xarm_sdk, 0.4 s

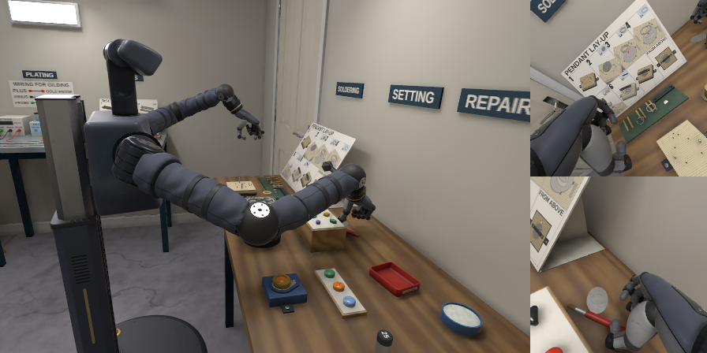R 672 -308 35, -6 27 -96, 97 22 0, 21, tips 17 21 107, 17 71 108, 7 44 74, -10 40 66, -22 39 59. L 529 200 203, 0 0 -100, -96 26 0, 19, tips 17 -23 106, 17 -70 107, 6 -43 74, -10 -40 66, -21 -39 60. Base. Camera 41 -1014 464, 40 86 -31, 91 -41 3
right.set_servo_cartesian([671.7, -307.5, 34.6, 179.8, -15.7, 103.0])
right.set_gripper_position(189)
right.move_thumb(16.6, 20.9, 107.0)
right.move_index(16.9, 70.6, 107.7)
right.move_middle(6.5, 43.8, 73.9)
right.move_ring(-10.0, 40.4, 65.9)
right.move_little(-21.5, 39.0, 59.4)
left.set_servo_cartesian([529.1, 200.0, 203.1, -180.0, -0.1, -105.2])
left.set_gripper_position(164)
left.move_thumb(16.9, -23.3, 106.3)
left.move_index(16.9, -70.1, 107.2)
left.move_middle(6.2, -43.4, 74.3)
left.move_ring(-9.9, -40.5, 66.1)
left.move_little(-21.5, -39.1, 59.7)
base.move(0.0, 0.0, 0.0)

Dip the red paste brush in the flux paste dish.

right.set_servo_cartesian([659.5, -309.5, 26.9, 179.8, -15.8, 103.0])
right.set_gripper_position(153)
right.move_thumb(16.8, 24.0, 106.2)
right.move_index(17.5, 65.8, 107.3)
right.move_ring(-10.2, 40.6, 66.1)
right.move_little(-21.4, 39.0, 58.9)
left.set_servo_cartesian([529.2, 200.1, 203.0, -180.0, -0.1, -105.2])
left.set_gripper_position(163)
left.move_thumb(17.0, -23.2, 107.2)
left.move_index(16.2, -70.2, 107.2)
left.move_middle(6.2, -43.5, 73.7)
left.move_ring(-10.0, -40.5, 66.2)
left.move_little(-21.0, -39.0, 59.0)
base.move(0.2, 0.0, 0.0)
